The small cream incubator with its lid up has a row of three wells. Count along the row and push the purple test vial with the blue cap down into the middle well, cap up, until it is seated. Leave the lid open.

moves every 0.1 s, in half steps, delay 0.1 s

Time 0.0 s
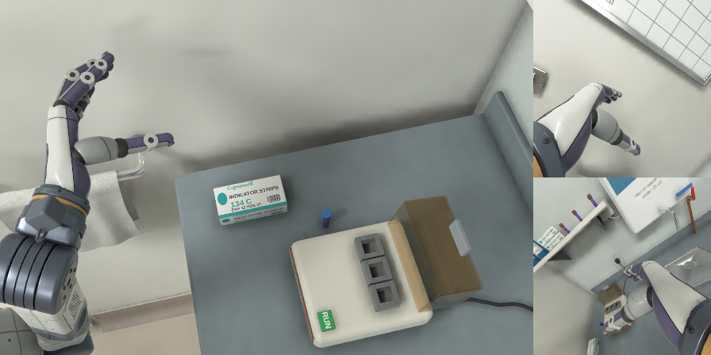C562 R495640247525530592596504473096t515488623i521606624m504606625r487607622l472604602e469688157 L455632345571522567560532427096t515512623i521394624m504394625r487393622l472396602e412710296

hold
Lm500502500
Li498500500m500519499r500511501l500502501
Li496500500m500544485r500542494l502524507
Li495500500m502554462r502563467l506554496
Lm502540457r503550448l507560468
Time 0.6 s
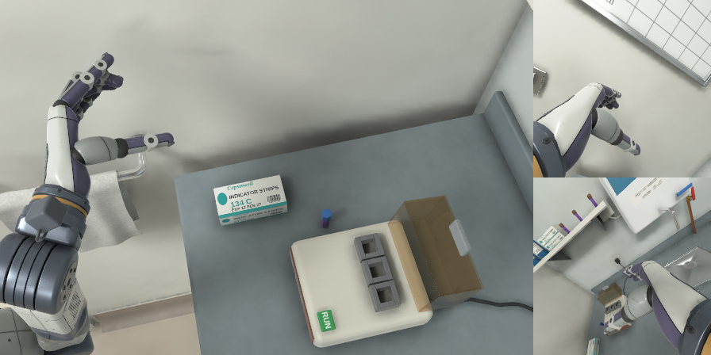C562 R495640247525530592596504473096t515488623i521606624m504606625r487607622l472604602e469688157 L455632345571522567560532427085t515512623i518395624m504429617r487424620l473412608e412710296

Li498500500m502517470l505537455
Ll501510465
Lm500501494l500500486
Lt500499500i500501500m500500495r500499495l500499495
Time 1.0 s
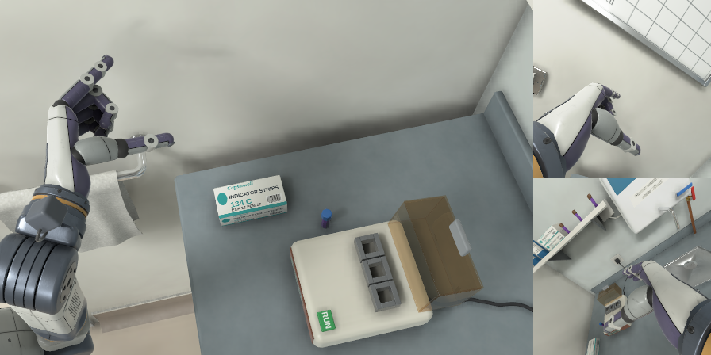C562 R495640247525530592596504473096t515488623i521606624m504606625r487607622l472604602e469688157 L455632345571522567560532427071t515512623i515395624m506457578r490461571l478462564e412710296

L509510504498504504500t500488501i500511501l500499497e488500513
L522524509496512509500t500485501i500513501e474504522
L539542516494520515500t500485501i500515501e463508522
L550554520492528519500t500487500i500514500
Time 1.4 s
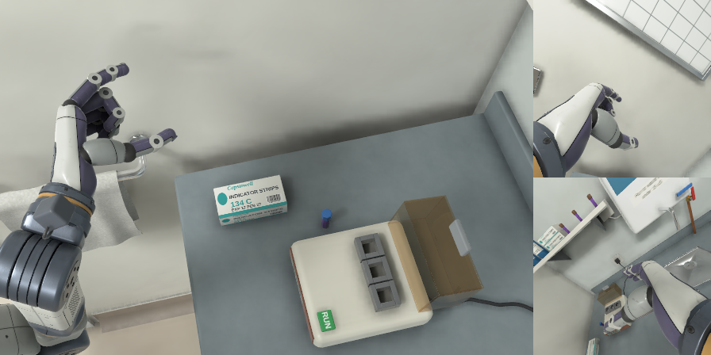C562 R495640247525530592596504473096t515488623i521606624m504606625r487607622l472604602e469688157 L458635346573526564555533423053t515499624i515407625m506457574r490460566l478461560e410710298

L560564522491532522500t500486500i500513500
L563568521492534525500t500487500i500512500
L563568519491536527500t500495500i500505500
L561570519491536527500t501484497i501516497m500500498r500500497l501500498e467500528
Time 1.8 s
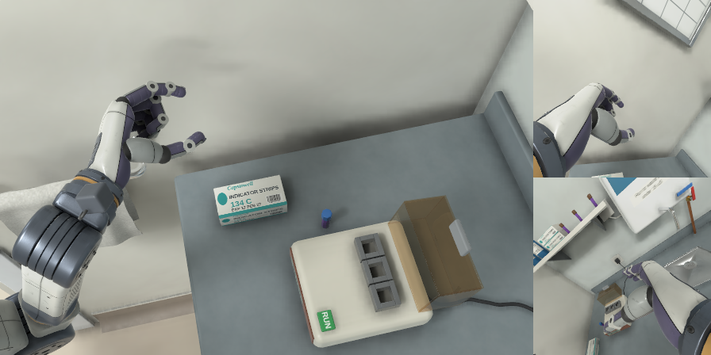C562 R495640247525530592596504473096t515488623i521606624m504606625r487607622l472604602e469688157 L469648349579540546534535413029t515484624i515423625m506457574r490460566l478461560e402712300

L561570519490534524500t500498500i500502500m500500501r499500500l501500500e472496532
L562572517490534524500t500497500i500505500m500500501r500500501e474494532
L563572515490534524500t499505501i499494501e481490531
L562572512492534525500e484488533
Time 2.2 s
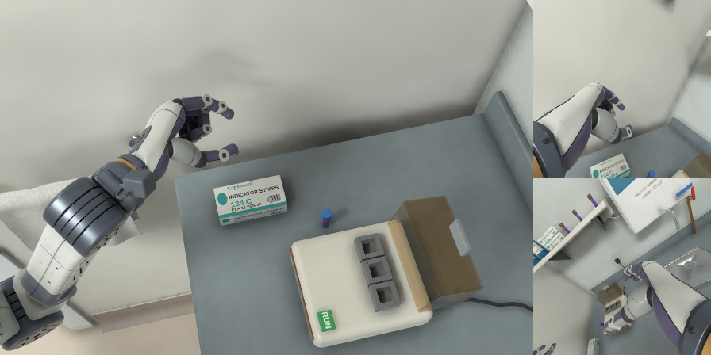C562 R494640247525530592596504473096t515488623i521606624m504606625r487607622l472604602e469688157 L481662352579555525507532406020t515478624i516430625m506457574r490460566l479461560e397711306

L561574510492534525500
L561574510490534524500t500501500
L560574507490534524500
L559576505490536524500
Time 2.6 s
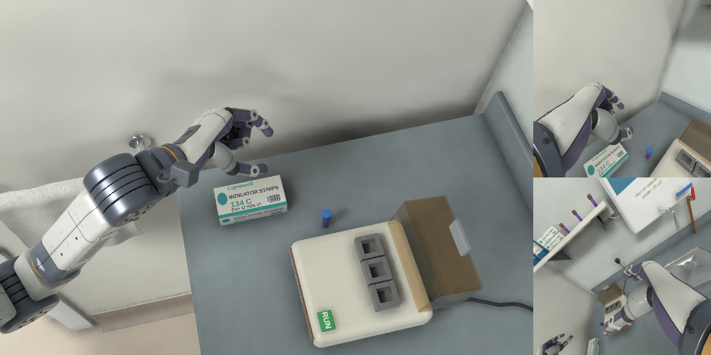C562 R494640247525530592596504473096t515488623i521606624m504606625r487607622l472604602e469688157 L493676353573568505482526405024t515481624i515426625m506457574r490460566l479461560e395709312

L558578500492536525500
L558578496492534525500
L557578493492534525500
L557580489490534524500
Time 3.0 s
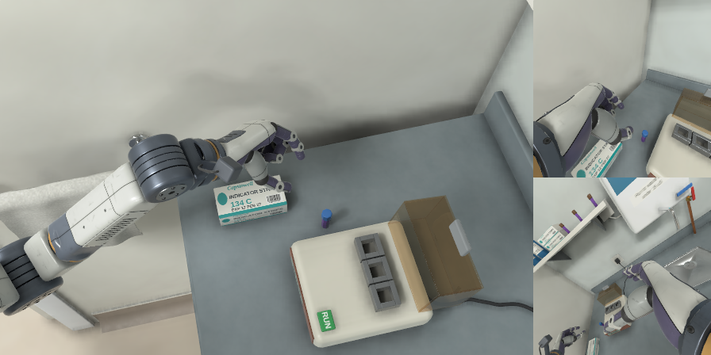C562 R494640247525530592596504473096t515488623i521606624m504606625r487607622l472604602e469688157 L503692352559579485457515411024t515481624i515426625m506457574r490460566l479461560e397705317

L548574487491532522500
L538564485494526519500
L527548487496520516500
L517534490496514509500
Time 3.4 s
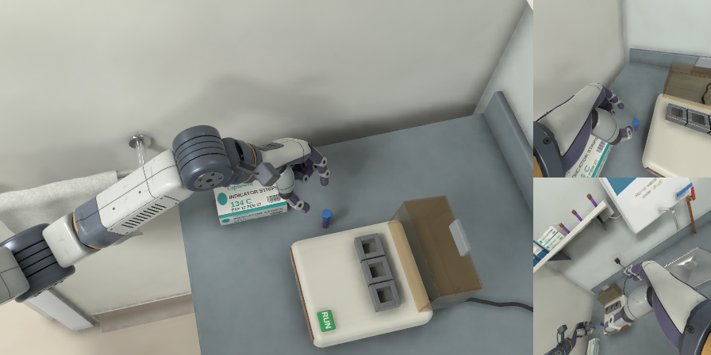C562 R495640247525530592596504473096t515488623i521606624m504606625r487607622l472604602e469688157 L511705350543585470439503421024t515481624i515426625m506457574r490460566l479461560e402701321

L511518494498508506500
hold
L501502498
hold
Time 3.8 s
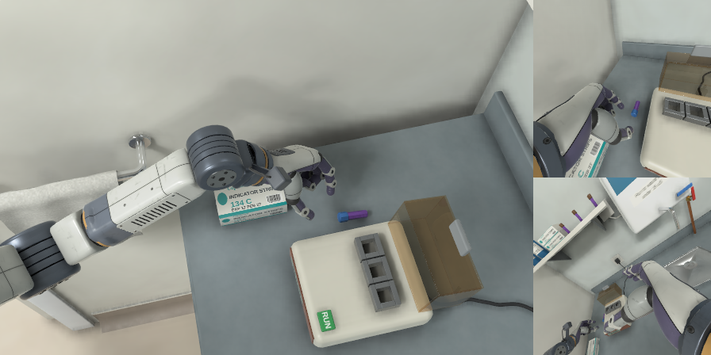C562 R495640247525530592596504473096t515488623i521606624m504606625r487607622l472604602e469688157 L513709348539586467435500424024t515481624i515426625m506457574r490460566l479461560e405699322

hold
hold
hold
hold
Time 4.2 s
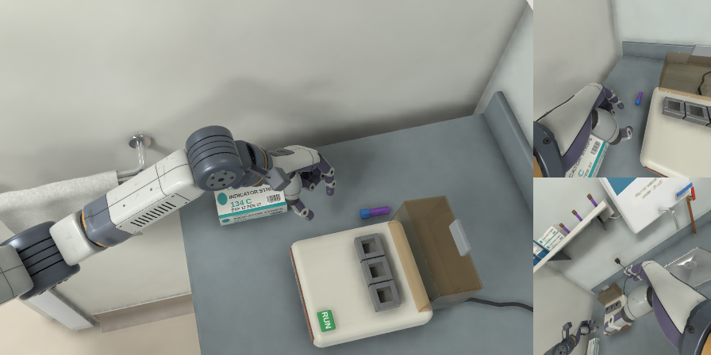C562 R495640247525530592596504473096t515488623i521606624m504606625r487607622l472604602e469688157 L513709348539586467436500424024t515481624i515426625m506457574r490460566l479461560e405700321

L502500501t500499500
L509504504496492498500t500496500i500504500
L517506507495482496500
L525510508492472493500t500499500i500500501
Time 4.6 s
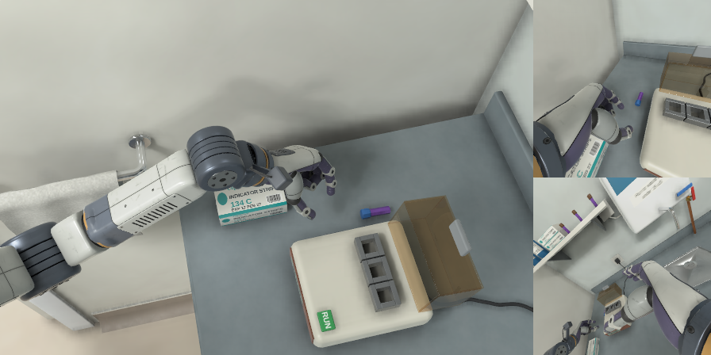C562 R494640247525530592596504473096t515488623i521606624m504606625r487607622l472604602e469688157 L514709349540586467438499422021t515478624i515427625m506457574r490460566l479461560e405700321

L531512508490466492500t501492499i501507499m500500499r500500499l500500499
L535516510489462491500t500501500i500501500m500499500r499500500l500501500
L535520510487460490500t500492499i500509498m500500499r500500499l500500499
L534524507489460489500t499503501i499498501m500500501r500500501l500500501
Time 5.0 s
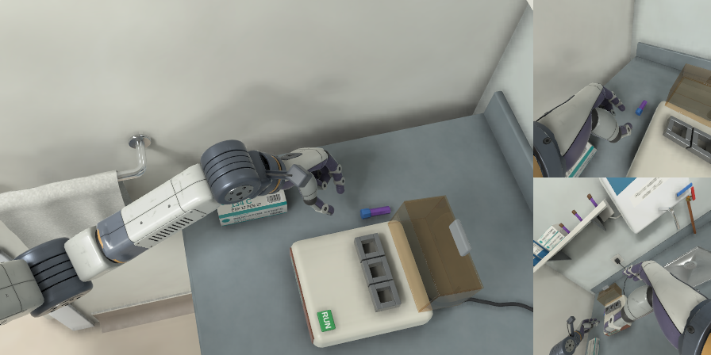C562 R495640247525530592596504473096t515488623i521606624m504606625r487607622l472604602e469688157 L520712351552581472457496410016t516475624i516431625m506456574r490460566l479461559e410701315

L530524506489462489500
L524524504490466492500
L519522501492472494500i500499500
L513516499495478496500r500500499l500500499e515502480
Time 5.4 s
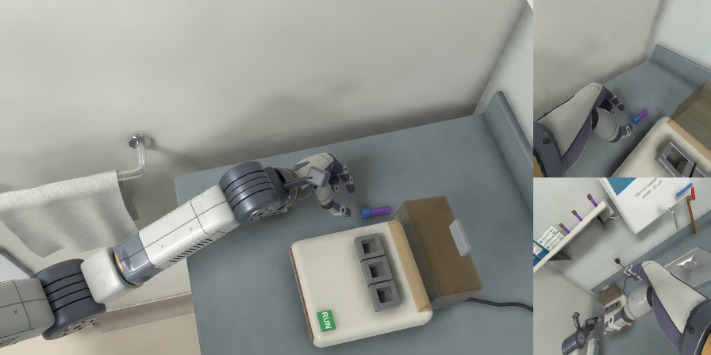C562 R495640247525530592596504473096t515488623i521606624m504606625r487607622l472604602e469688157 L526716352562576480479491403018t515476625i515429626m506457574r490460567l479461560e416703307

L507512499497486497500
L502508501499492497500
hold
hold
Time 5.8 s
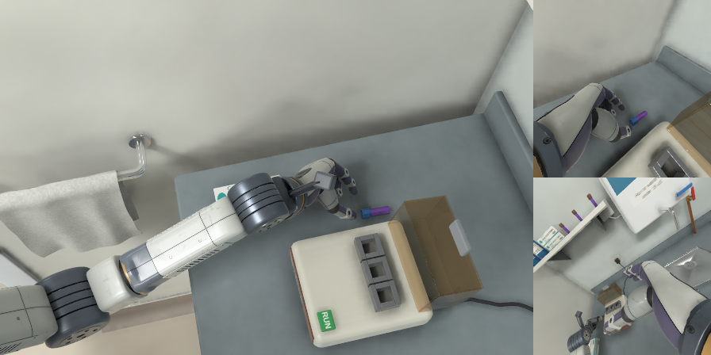C562 R495640247525530592596504473096t515488623i521606624m504606625r487607622l472604602e469688157 L527718352566574484487490401019t515477625i515429626m506457575r490460566l478461559e418703304

hold
L508508497
L516518493
L523526492
L525528493499500502500
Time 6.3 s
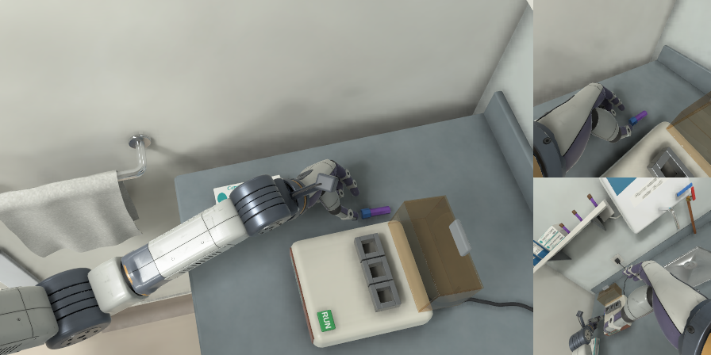C562 R494640247525530592596504473096t515488623i521606624m504606625r487607622l472604602e469688157 L528719352566574484487490401019t515477625i515429626m506457575r490460566l478461559e419703304

L522524494
L518518494t501497499i500502499
L510514496t501498500i500502500
L507510499t500499500
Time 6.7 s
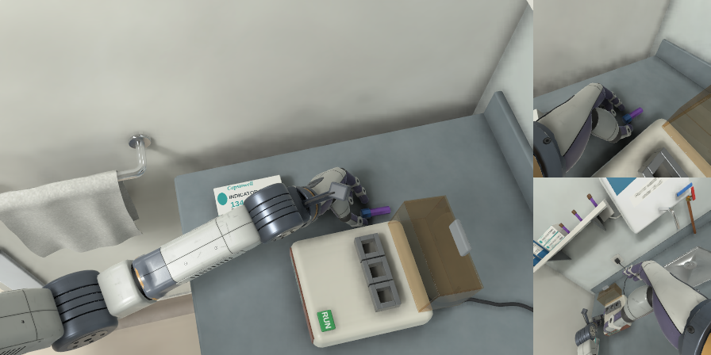C562 R495640247525530592596504473096t515488623i521606624m504606625r487607622l472604602e469688157 L533724351565574484487489401018t515476625i515430625m506457575r490460566l478461559e422702302

hold
Li499500500
hold
Lt500494500i499504500
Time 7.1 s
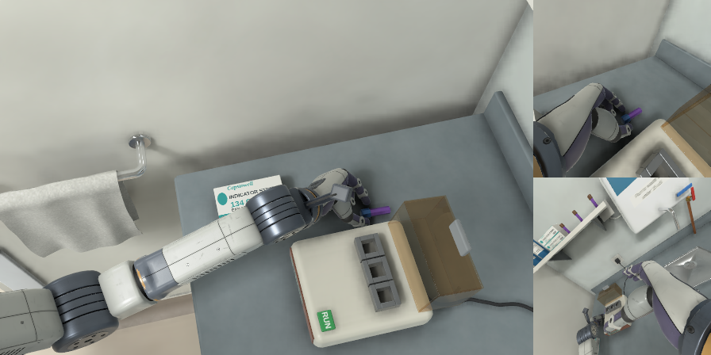C562 R494639247525530592596504473096t515488623i521606624m504606625r487607622l472604602e469688157 L533724351566574484487490401015t515475625i516432625m506457575r490460566l478461559e423702302

Li500504500
Lt500494500i500505500
Lt500495500i500506500
L502508496t500495500i500505500
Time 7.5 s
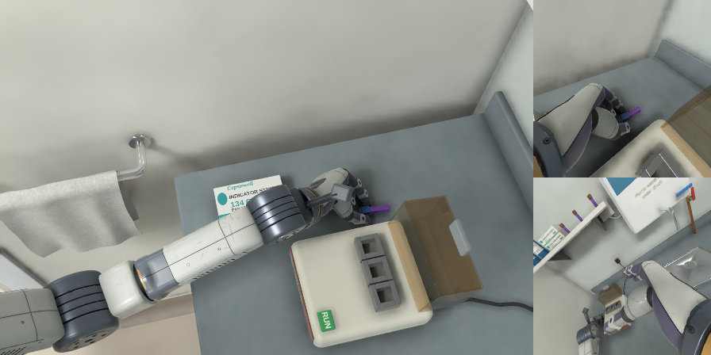C562 R494640247525530592596504473096t515488623i521606624m504606625r487607622l472604602e469688157 L533724351566574484487490401009t515469625i515435626m506457575r490460566l478461559e423702302

Lt500497500i500501500
Lt500496498i500505498m500500499
Lt501492497i501510497m500500497r500499498l501500498
Lt501489496i502513496r500500497
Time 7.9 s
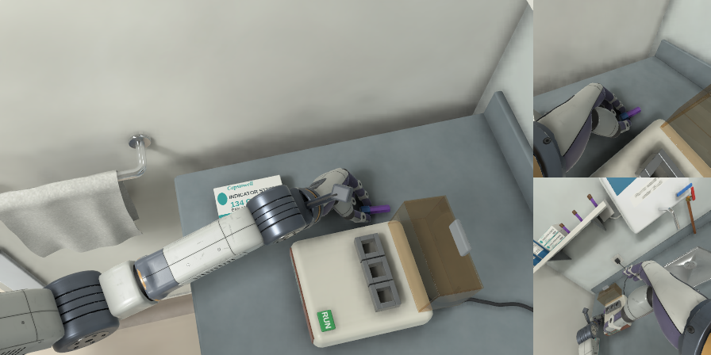C562 R494640247525530592596504473096t515488623i521606624m504606625r487607622l472604602e469688157 L533724351566574484487490401005t515467625i516436626m506457574r490460566l478461559e423702302

Lm500500497r500500497l501499497
Lm500500497r500500497
Lm500500497r500500497l501500498
Lm500500497r500500497l500500498
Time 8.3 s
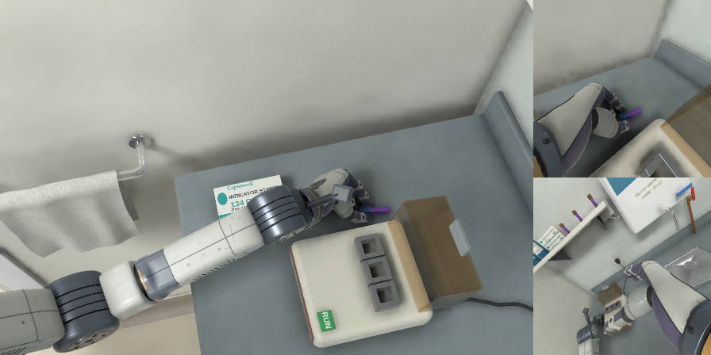C562 R494640247525530592596504473096t515488623i521606624m504606625r487607622l472604602e469688157 L533725351565574484487490401004t515466624i516438625m506456570r490460562l479460556e423702302

hold
Lm500500497r500499497l500500498
hold
L498500499501502503500m500500497r500499498l500499498
L496490500505506504500
L491472501510512506500m500499498r499499498
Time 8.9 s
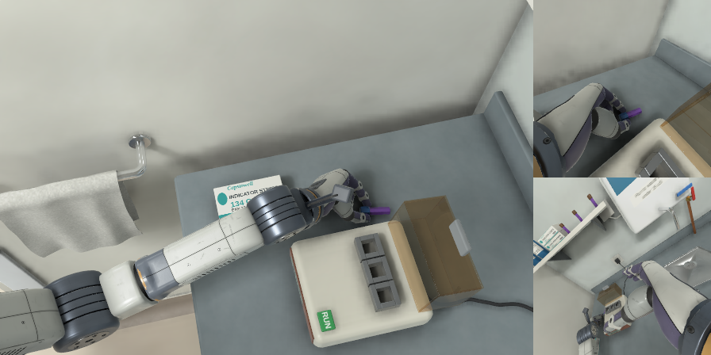C562 R494640247525530592596504473096t515488623i521606624m504606625r487607622l472604602e469688157 L533724351565575484487490401004t515466624i516438625m506456565r490459558l479459552e423702302

L488454504514516508500t501494499i500508498m500499498l500499499
L484446502519520512500t501497499i500505498m500499500r500499500
L485446500522524515500m500500502r500500501l500500501
L489448495525528517500i500505499r500500502l501501502
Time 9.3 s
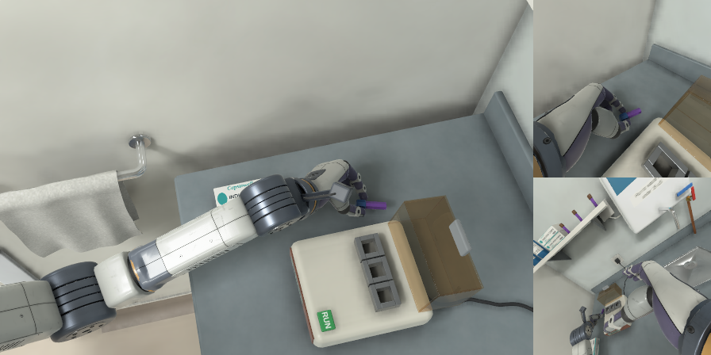C562 R494640247525530592596504473096t515488623i521606624m504606625r487607622l472604602e469688157 L531717351558580485476499403006t515467624i516438625m506455564r490458556l478458551e421701306

L492450494525528517500t501495499m500501502r500500502
L493452491525530517500
L491452490525530517500
L491454485525530517500
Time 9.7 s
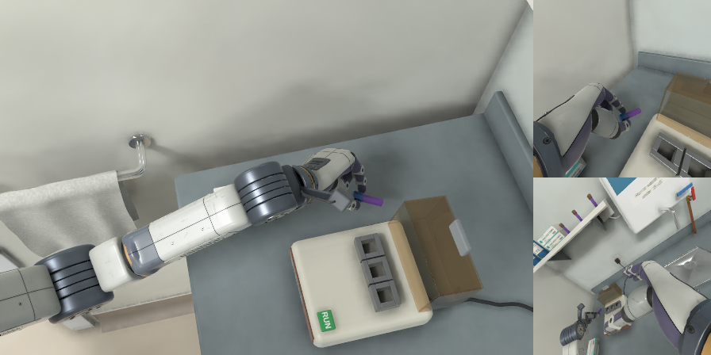C562 R495640247525530592596504473096t515488623i521606624m504606625r487607622l472604602e469688157 L528707350546588490458511410005t515467624i515437626m506456566r490458559l479459553e420698312

L492456484525528517500
L495458481525528517500
L496462477525528517500e501476529
L498464473525530517500
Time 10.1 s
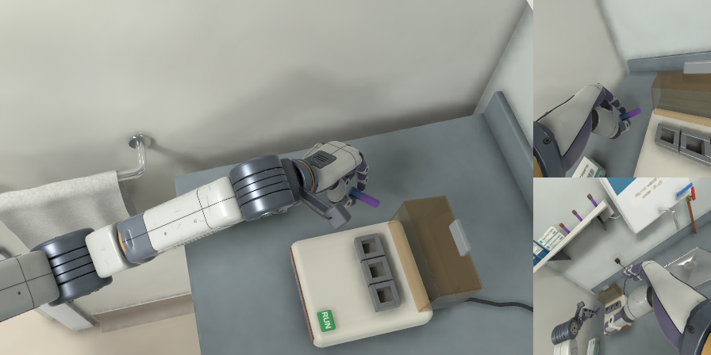C562 R495640247525530592596504473096t515488623i521606624m504606625r487607622l472604602e469688157 L526699347534594498440520422005t515467624i515437626m506456566r490458559l479459553e420695317

L499466471525530517500
L500470470525530517500
L501474466525528517500
L504478465525528517500
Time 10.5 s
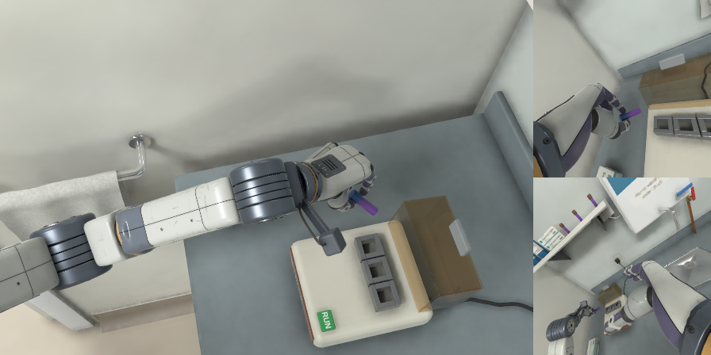C562 R494640247525530592596504473096t515488623i521606624m504606625r487607622l472604602e469688157 L526693342524597509424525440005t515467624i515437626m506456566r490458559l479459553e421690321

L504482463525528517500
L506486464525530517500
L507490462525530517500
L509492463525530517500
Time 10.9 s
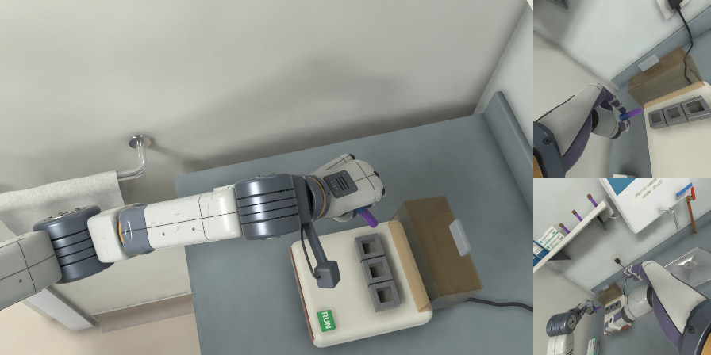C562 R495640247525530592596504473096t515488623i521606624m504606625r487607622l472604602e469688157 L526690335516596522412524459005t515467624i515437626m506456566r490458559l479459553e423687323

L509496463525528517500
L510500465526528515500
L510504465526528515500
L510504465525530517500
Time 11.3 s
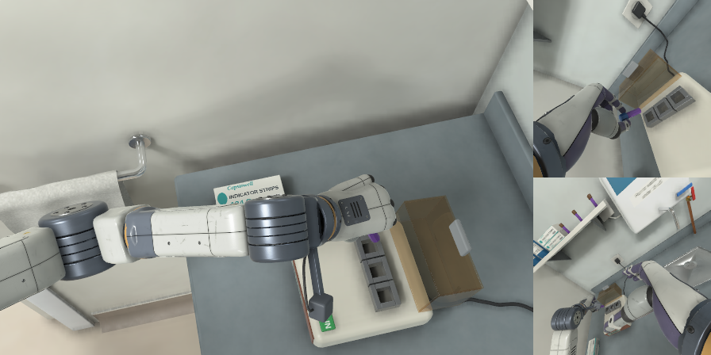C562 R495640247525530592596504473096t515488623i521606624m504606625r487607622l472604602e469688157 L528689329511593536404519481005t515467624i515437626m506456566r490458559l479459553e426684323

L511506468525530517500
L510508470525530517500
L511510472525528517500
L511512472525528517500
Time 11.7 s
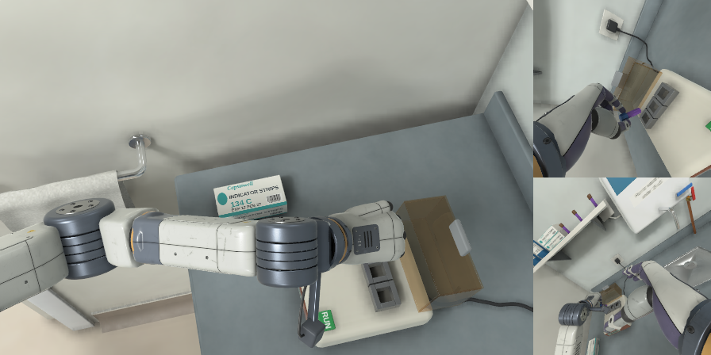C562 R495640247525530592596504473096t515488623i521606624m504606625r487607622l472604602e469688157 L530690323509586549400510502005t515467624i515437626m506456566r490458559l479459553e428682323

L512514475525528517500
L512514477525530517500
L510516480525528517500
L509514484524526514500
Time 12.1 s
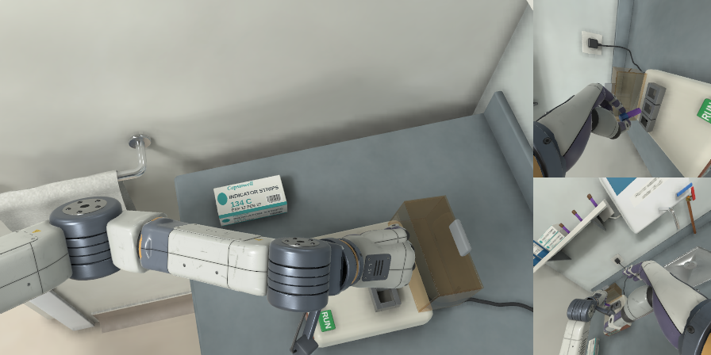C562 R495640247525530592596504473096t515488623i521606624m504606625r487607622l472604602e469688157 L532693319510578562402496522005t515467624i515437626m506456566r490458559l479459553e431679322

L507514488521522513500
L506510492516518509500
L505508493510512506500
L503504497505506504500
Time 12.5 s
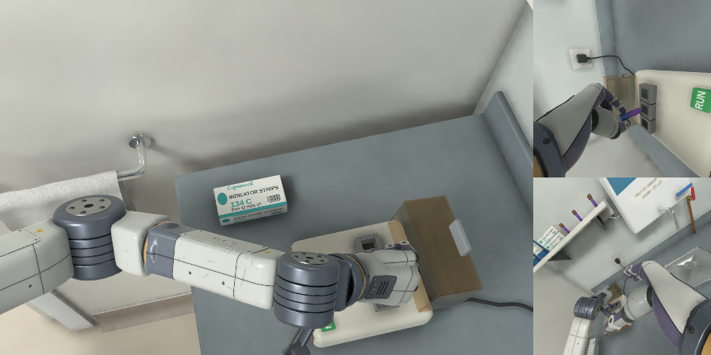C562 R495640247525530592596504473096t515488623i521606624m504606625r487607622l472604602e469688157 L534695317514570570407485534005t515467624i515437626m506456566r490458559l479459553e433678322

Lt500496499i501506498m500500501r500500501l500500501
hold
hold
L497502501501500498500
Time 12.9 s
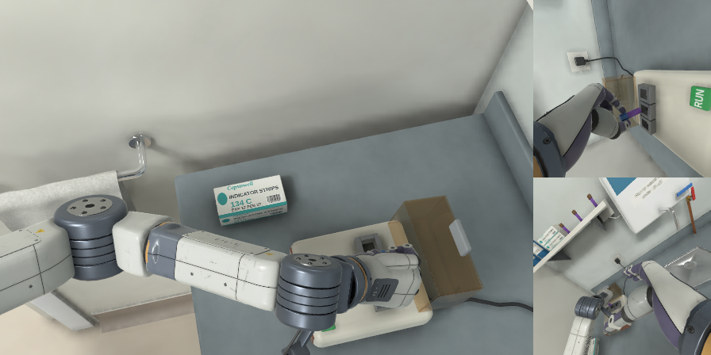C562 R495640247525530592596504473096t515488623i521606624m504606625r487607622l472604602e469688157 L534695317514569571408483535005t515467624i515438625m507456566r490458560l478459554e433678322

L494506500
L493510501
L496510500
L497512501
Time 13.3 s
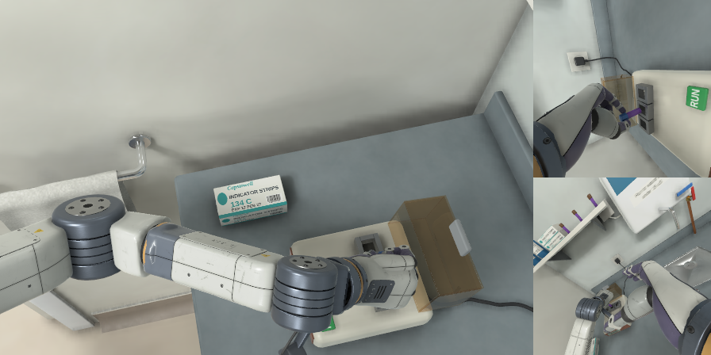C562 R495640247525530592596504473096t515488623i521606624m504606625r487607622l472604602e469688157 L533696317514569571408484535005t515467624i515438625m507456567r490458560l478459554e432678322

L500512500
L500514500
L500514500
L500514500
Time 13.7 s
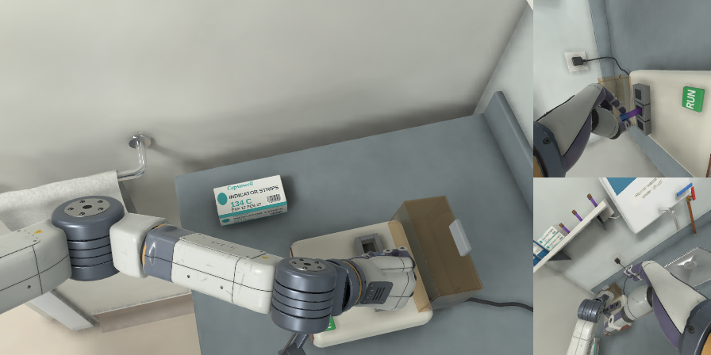C562 R495640247525530592596504473096t515488623i521606624m504606625r487607622l472604602e469688157 L533698317514569571408484535005t515467624i515438625m507456567r490458560l478459554e431679322

L500512500
L500512500
L500512500
L500510500
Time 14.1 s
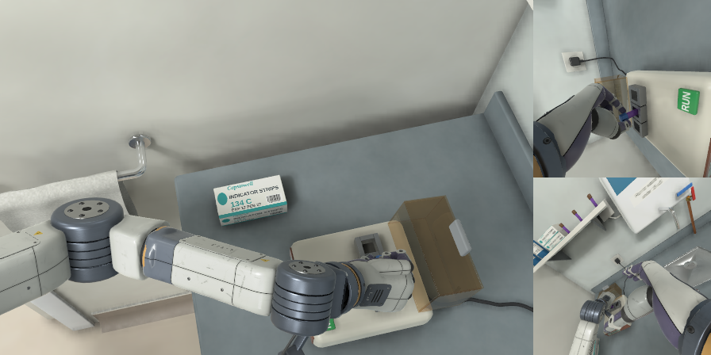C562 R495640247525530592596504473096t515488623i521606624m504606625r487607622l472604602e469688157 L533701317514569571408484535005t515467624i515438625m507456567r490458560l478459554e431680322

L500510500
L500508500
L500510500
L500508500
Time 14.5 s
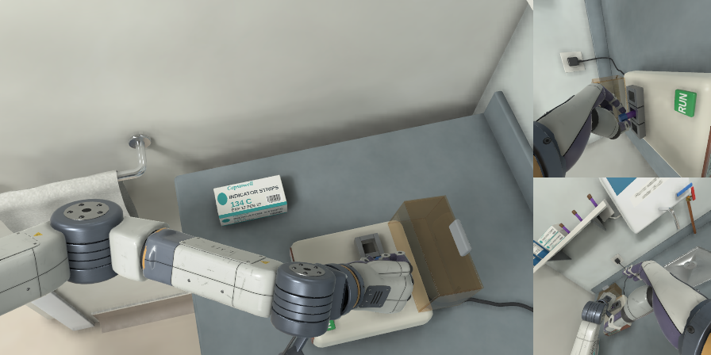C562 R494640247525530592596504473096t515488623i521606624m504606625r487607622l472604602e469688157 L533702317514569571408484535005t514467624i515438625m507456567r490458560l478459554e430681322

Lt501495499
hold
L500502500i500503500
hold
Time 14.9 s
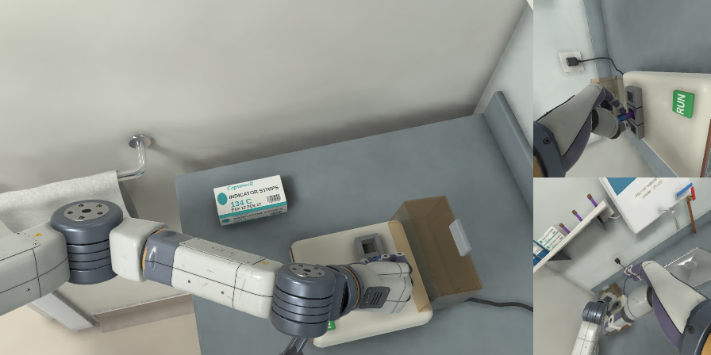C562 R494640247525530592596504473096t515488623i521606624m504606625r487607622l472604602e469688157 L533703317514569571408484535004t514467624i516439625m507456567r490458560l478459554e430681321

Lt501496499
Lt500498499i500501499
Lt500501500i500500499
Lt500503500i500497500
Lt500505500i500495500
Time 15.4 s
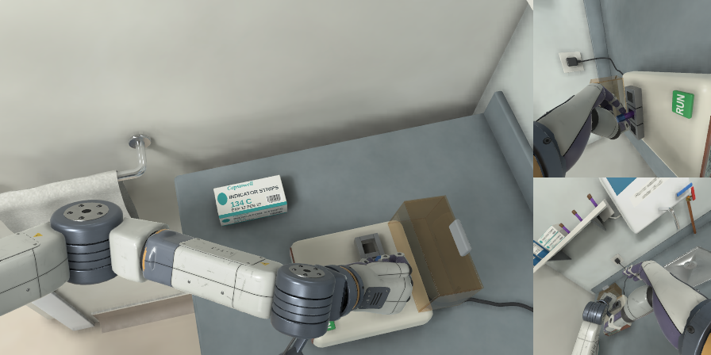C562 R494640247525530592596504473096t515488623i521606624m504606625r487607622l472604602e469688157 L533703317514569571408484535005t514467624i515439625m507456567r490458560l478459554e430681321

Lt501507500i500493500m500500502r500500502l500500502
Li500496500r500502503l501502503
Lm500500502r500502503
Lt500503500i499497500m500500502r500501503l500501503
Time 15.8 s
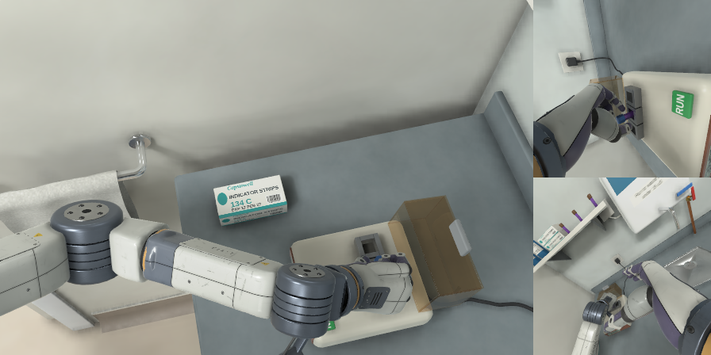C562 R495640247525530592596504473096t515488623i521606624m504606625r487607622l472604602e469688157 L533703317514569571408484535015t515474624i516432625m507456569r490459562l479461557e430681321

L500494496t500511500i499489500m500500502l500500502
L497484490t500511500m500500502r500500502
L495470481m500500504r500500502l500500501
L489456474
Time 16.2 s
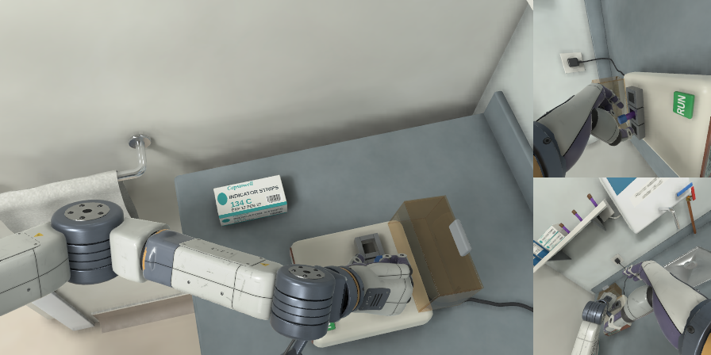C562 R495640247525530592596504473096t515488623i521606624m504606625r487607622l472604602e469688157 L533702316515569571408484535029t515484624i515422625m507456571r490460565l479461559e430681321

L485442468
L480428464502500501500
L479422461
L477420462e522470500
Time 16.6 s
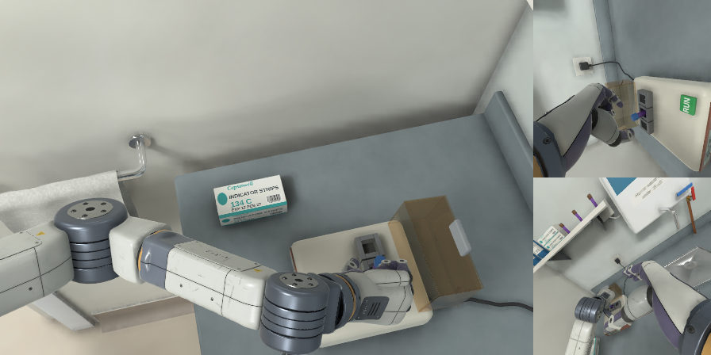C562 R495640247525530592596504473096t515488623i521606624m504606625r487607622l472604602e469688157 L530690310515569571408483535032t515486624i515421625m507456574r490460566l478461560e433679321

L479428468
L482440475500500500500
L489464485
L496484494
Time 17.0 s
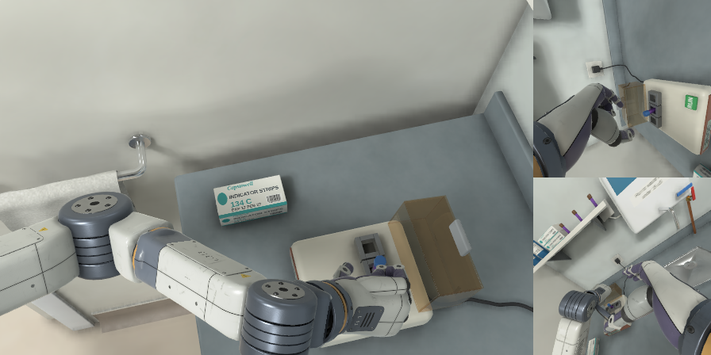C562 R494640247525530592596504473096t515488623i521606624m504606625r487607622l472604602e469688157 L526677304515568571408484535032t515486624i515421625m507456574r490460566l478461560e436674321

hold
hold
hold
hold
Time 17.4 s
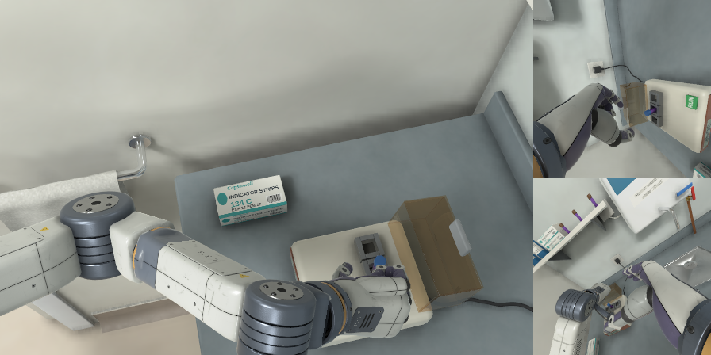C562 R495640247525530592596504473096t515488623i521606624m504606625r487607622l472604602e469688157 L526676304515569571408483535032t515486624i515421625m507456574r490460566l478461560e437673321

hold
hold
hold
hold
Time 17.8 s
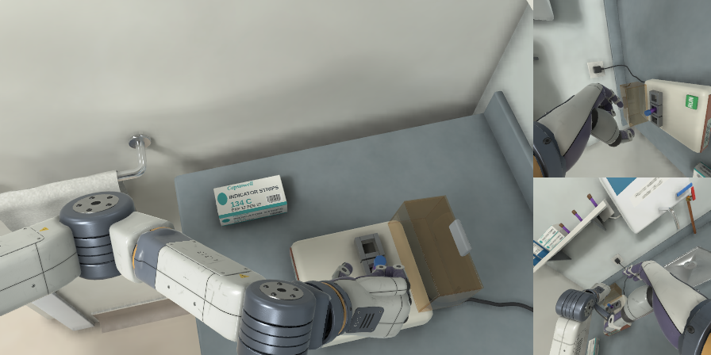C562 R495640247525530592596504473096t515488623i521606624m504606625r487607622l472604602e469688157 L526676304515569571408483535032t515486624i515421625m507456574r490460566l478461560e437673320

done
